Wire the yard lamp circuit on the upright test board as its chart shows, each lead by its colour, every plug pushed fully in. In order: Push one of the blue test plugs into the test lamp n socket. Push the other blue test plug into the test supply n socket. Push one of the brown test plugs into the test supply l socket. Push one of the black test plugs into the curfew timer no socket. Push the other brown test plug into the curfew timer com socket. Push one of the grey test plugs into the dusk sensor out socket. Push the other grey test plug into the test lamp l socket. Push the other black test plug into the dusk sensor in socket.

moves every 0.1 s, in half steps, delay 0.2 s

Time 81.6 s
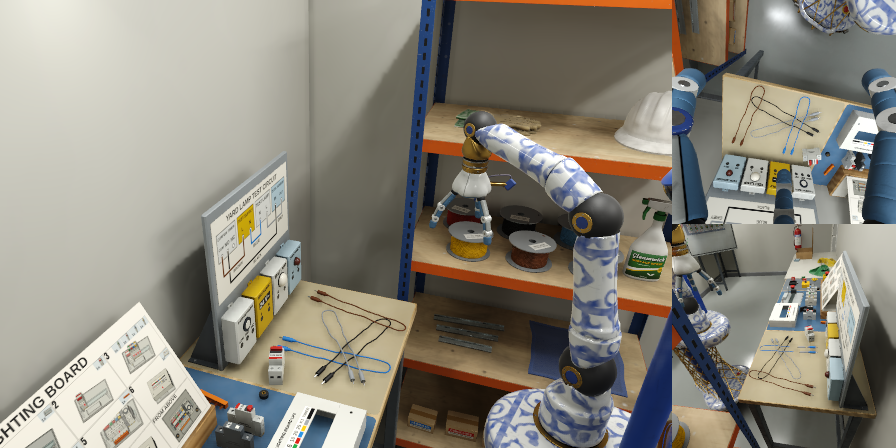C528 R579652542500600499441500419142t500418647i571541647m429541647e622613477

hold
B502499502
B509495507
B517491515
B525487522
B532483527
B538481531
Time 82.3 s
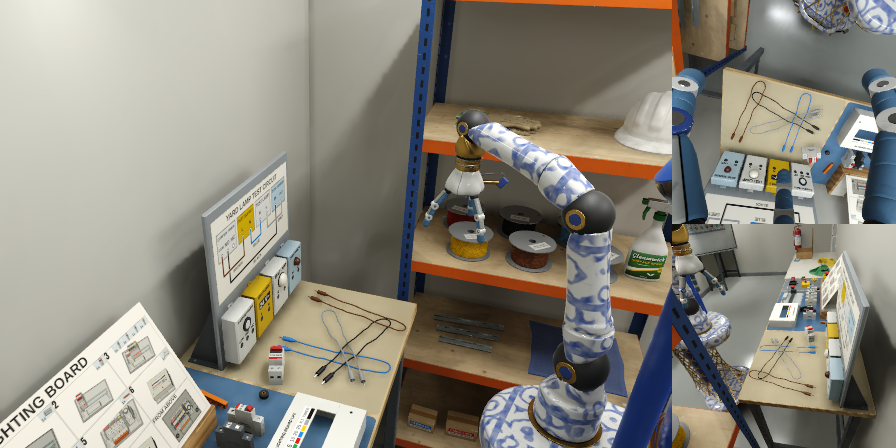C528 R574652545500600499444500417142t500418647i571541647m429541647e620613480

B541479534
B542479536
B542479536
B540480534
B536481530
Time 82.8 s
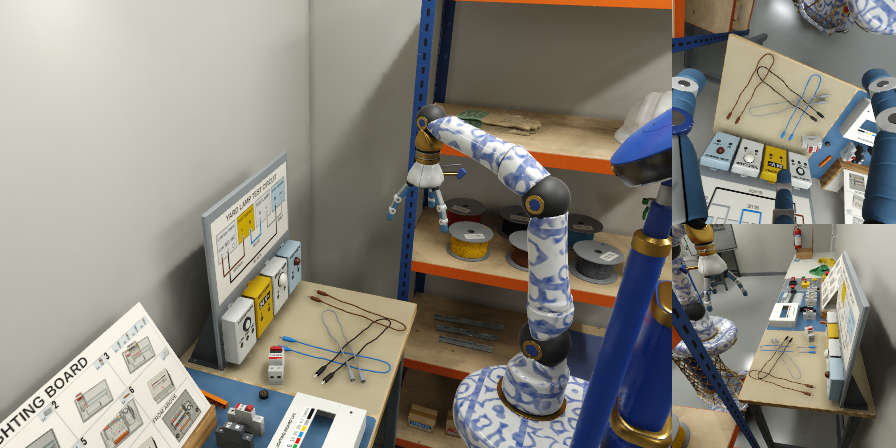C528 R551652557501600499455500411142t500418647i571541647m429541647e605613497

B530484526
B524488520
B516492513
B507496506
hold
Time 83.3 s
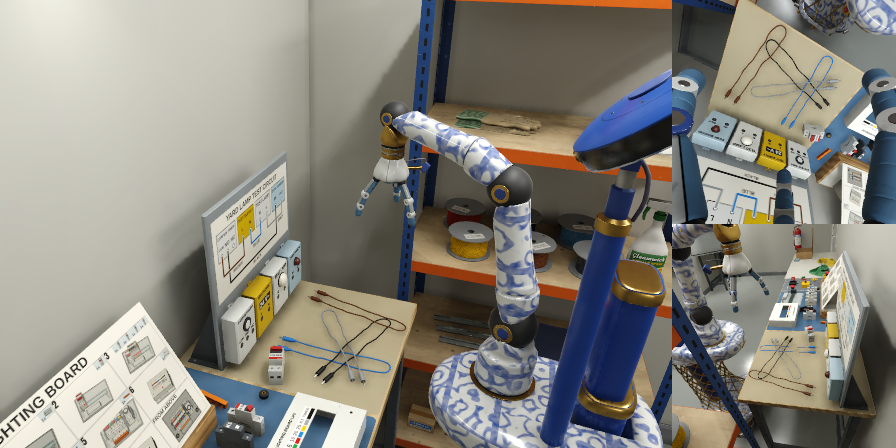C528 R532653564501600499464500407142t500418647i571541647m429541647e591613511

hold
hold
hold
hold
hold
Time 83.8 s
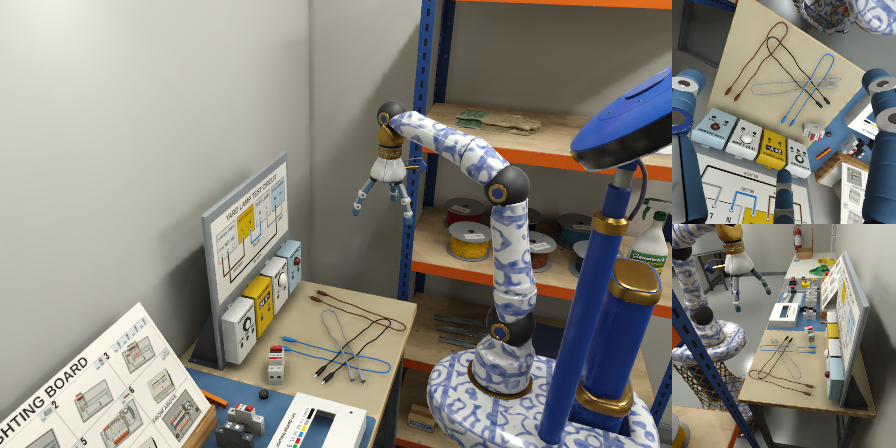C528 R531652564501600499464500407142t500418647i571541647m429541647e589613512

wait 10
R491508495500502500500t500504500i496498500m504498500
R478520488500506500500t500510500i492495500m508495500
R460536476500512500500t500512500i490494500m510494500
R444550467500518500500t500510500i491495500m509495500
R435558460500526500500t500507500i491495500m509495500
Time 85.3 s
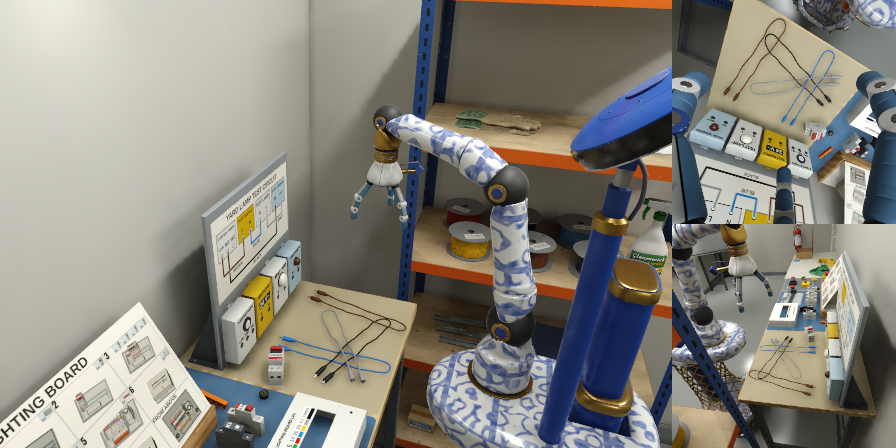C528 R528656562501600499461500408134t500425647i565537647m435537647e589613512

R428564457500532502500t500506500i491495500m509495500
R426566458500534502500t500505500i491495500m509495500
R426566456498538502500t500506500i491495500m509495500
R426566456498540502500t500507500i492495500m508496500
R428566455500542502500t500508500i497498500m503498500
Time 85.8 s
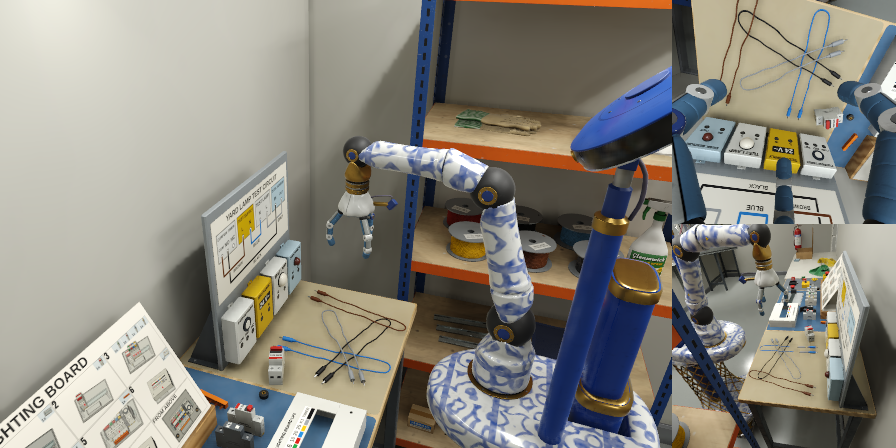C528 R509673551501600500437500422106t500436647i552530647m448530647e582615514

R426566458500542502500t500508500i497498500m503498500
R426566458498542502500t500501500i494497499m506496499
R426566458498542502500t500514499i476486495m524486495
R426564458500542502500t500500499i500500499m500500499
R426568458500540502500t500501500i505503501m495503501
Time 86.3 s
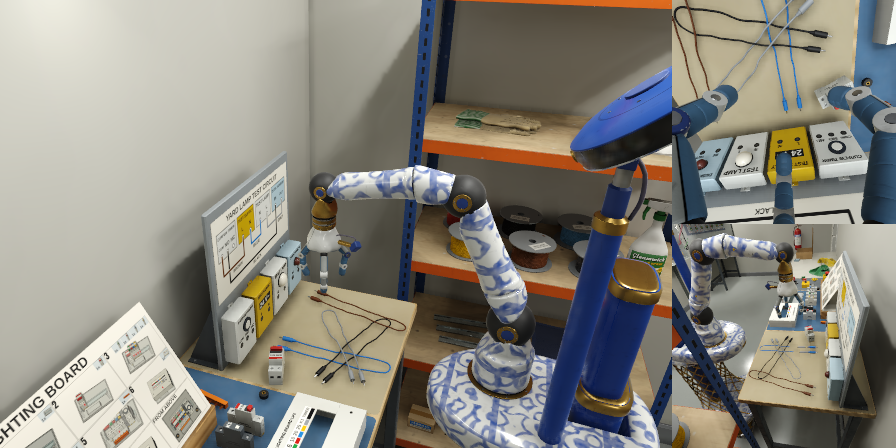C528 R488692538501600499411500454087t500445647i543525647m457525647e568620515

R428572459500538502500t500496500
R433574461500536502500
R435574462500532502500i502501500m498501500
R440572467498524502500
R449566472498518502500
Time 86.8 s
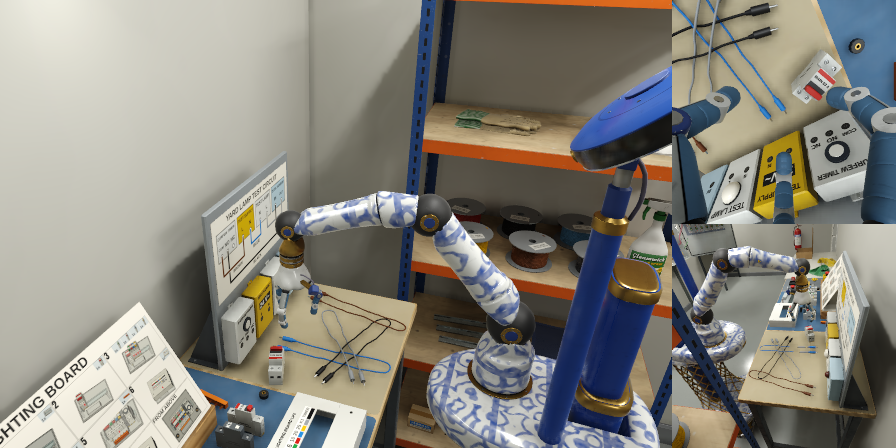C528 R469712526501600500401501488087t500448647i544526647m456525647e549631514

R464550480500510502500
R478530489
R489512496
hold
hold
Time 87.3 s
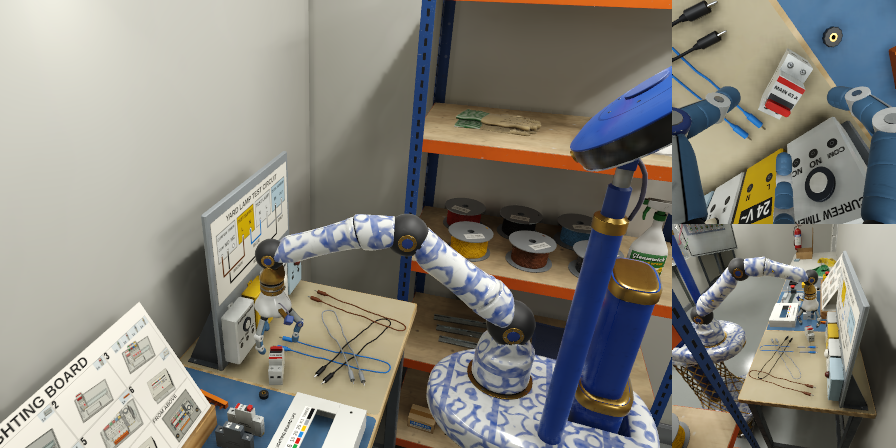C528 R459725521501600500400501500088t500448647i545526647m455526647e537643511

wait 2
R500508498
R499520496
R499536494
R499552492
R499564494500502500500
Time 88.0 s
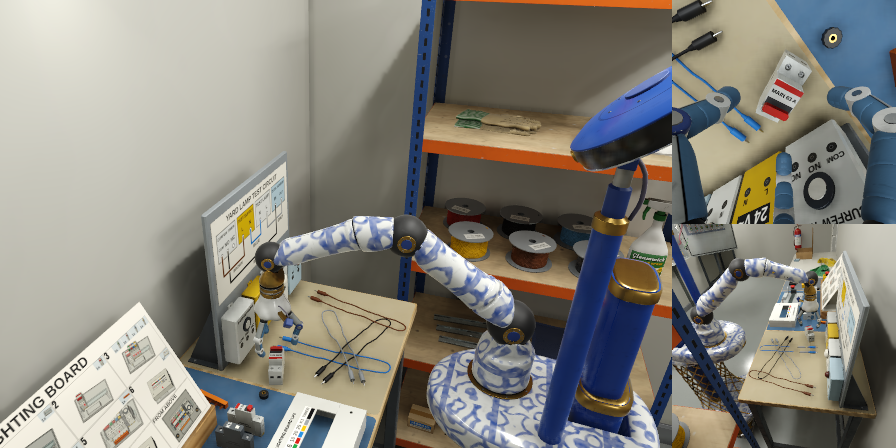C528 R458728520500600500400500500088t500448647i545526647m455526647e537643511

R499566496
R500554498
R500540500500500502500
R500524500
R500510500
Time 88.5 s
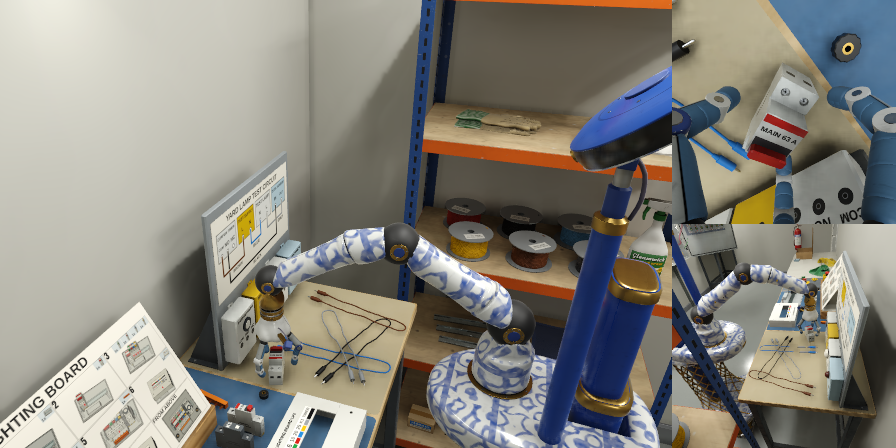C528 R458742519501600500400501501088t500448647i545526647m455526647e533649511

R500504500
hold
hold
hold
Rt500506500i495497500m505497500
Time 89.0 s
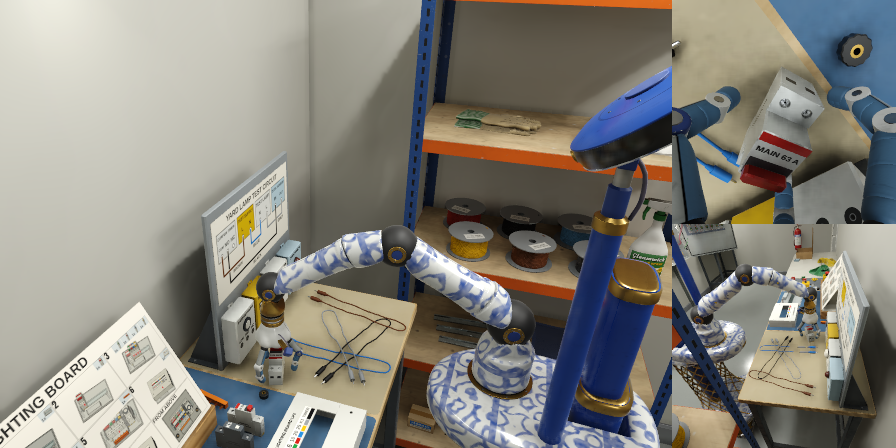C528 R458747519500600500400500501088t500448647i545526647m455526647e532650511

Rt500511496i490495496m510495496
Rt500512494i490494494m510494494
Rt500511491i490494490m510494490
Rt500512489i489494489m511494489
Rt500511493i494497496m506497496
Rt500504500i498499501m502499501
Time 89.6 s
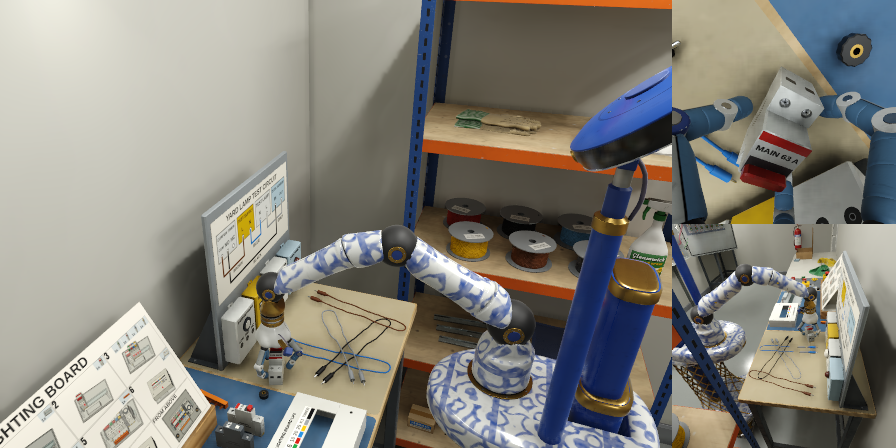C528 R458747519500600500400500501059t500462639i532519639m467519639e532650511

Rt500502502i496497501m504497501
Rt500504500i492494498m509494498
Rt500505498
Rt500507495i493495495m507495495
Ri496496496m504496496
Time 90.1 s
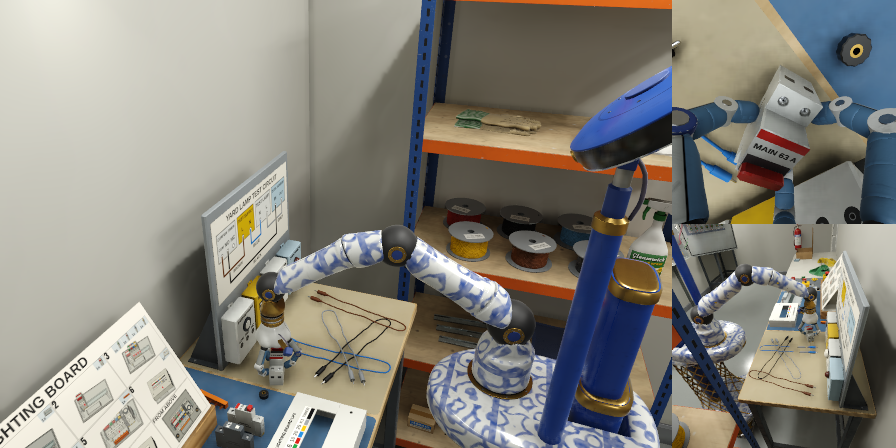C528 R458747519500600500400500501045t500468637i525515637m475516637e532650511

Rt500509494i492493492m507493492
Rt500511493i494493494m505494494
Rt500511494i496494495m504494495
hold
Rt500511495i497492497m503493497
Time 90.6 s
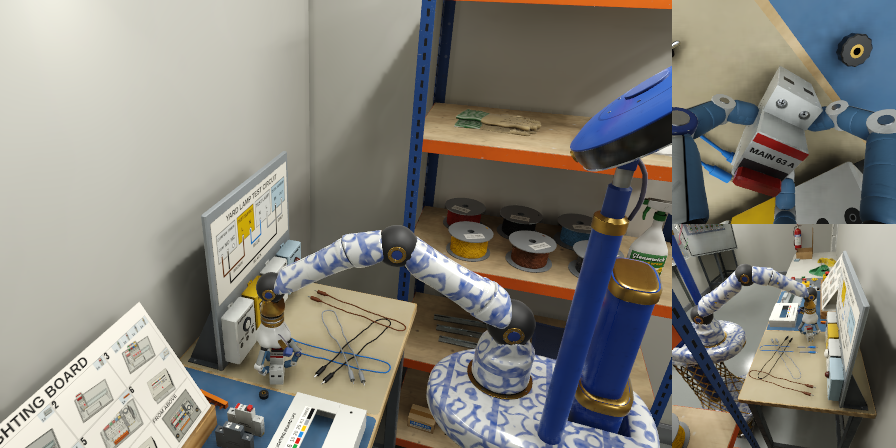C528 R458747519500600500400500501040t500468635i521515633m479515633e532650511

R502496500m503492497
Rt500512495
Ri497492497
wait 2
R502496500
R504492497t500512494i498491497m502491497
R509490492
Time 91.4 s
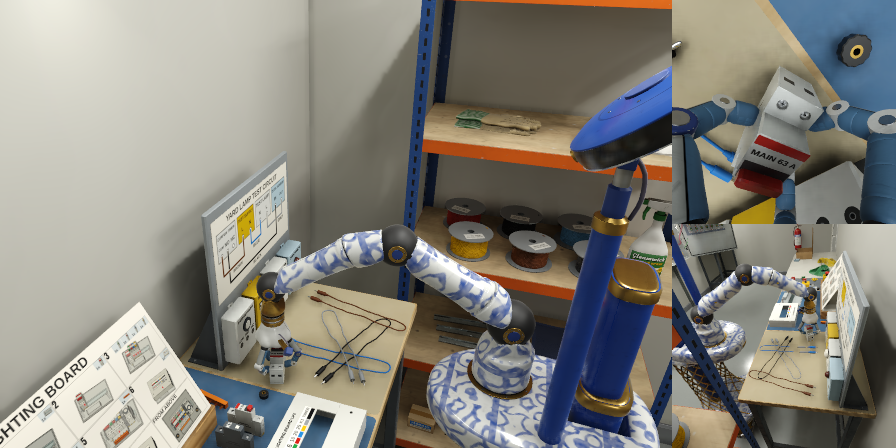C528 R458747519500600500400500501040t500468634i522515632m479515632e532649511

R516490487
R522492484
R523496482500500498500m501491497
R521500482
R519502483
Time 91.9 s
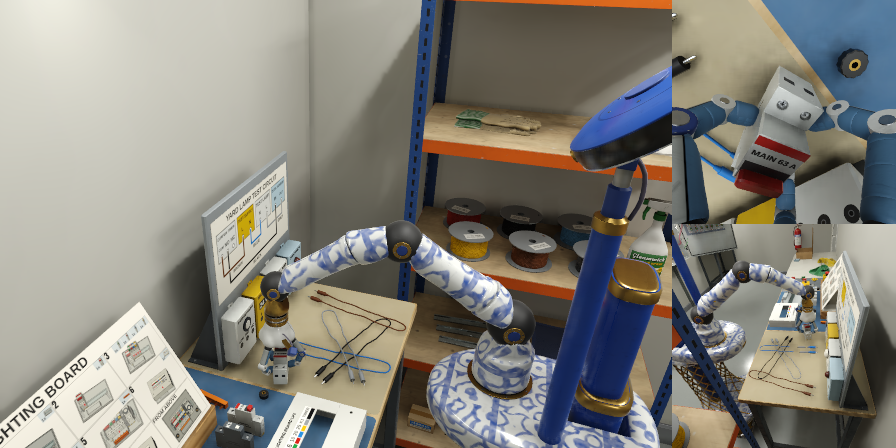C528 R461745516499600500400499501040t500468634i522515632m479515632e535646510

R516504487
R509506492
R504504497
R504502499
hold
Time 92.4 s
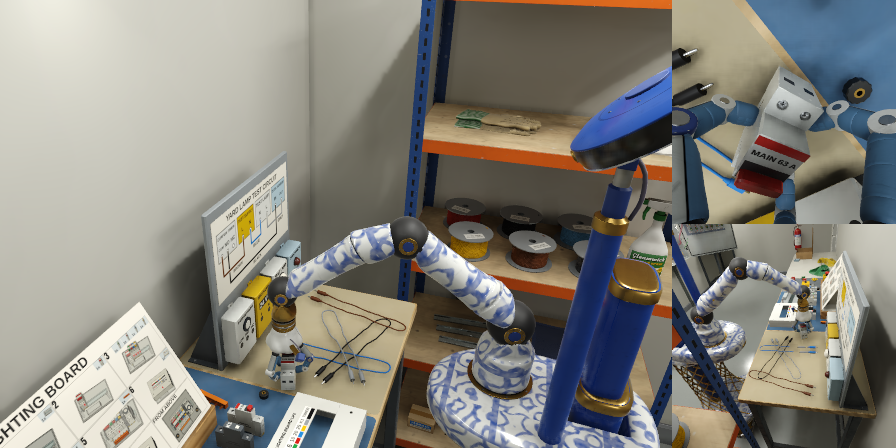C528 R466746512500600500400500501040t500468634i522515632m479515632e537643508

hold
hold
R500500498
R500502498500498500500
hold
hold
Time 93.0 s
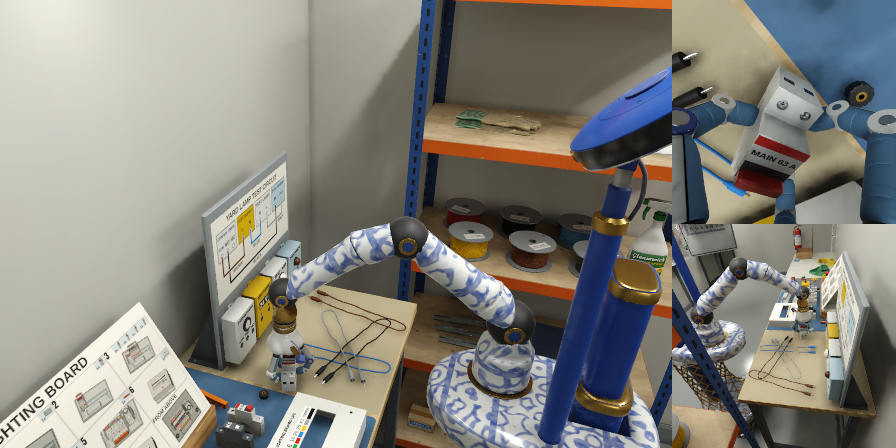C528 R466747512500600500400500501040t500468634i522515632m479515632e537643508

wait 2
R502500500
R502502500498502500500
hold
R500500502
R500502500
R500502500
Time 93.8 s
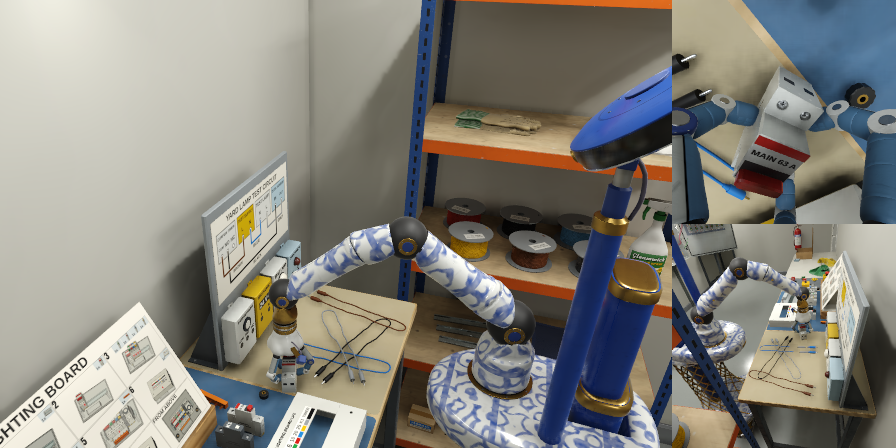C528 R466748512500600499400500501040t500468634i522515632m479515632e537643509

hold
R500498500t500513493m501491498
hold
hold
hold
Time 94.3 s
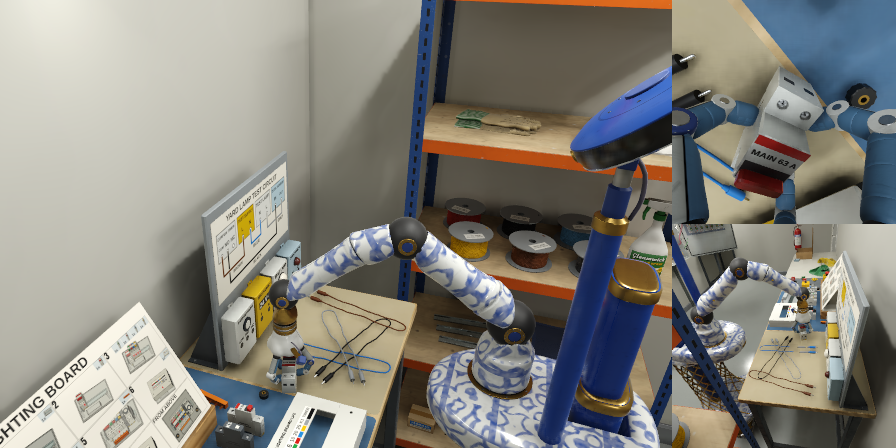C528 R466748512500600499400500501040t500468634i522515632m479515632e537643509

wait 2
R500500502t500509496i498495498m502496499
R500500500502498502500t500503499i500498500m500498500
R500500500t500499501i501500500m499500500
Rt500498502i501501500m498500500
Ri502501500m498501500
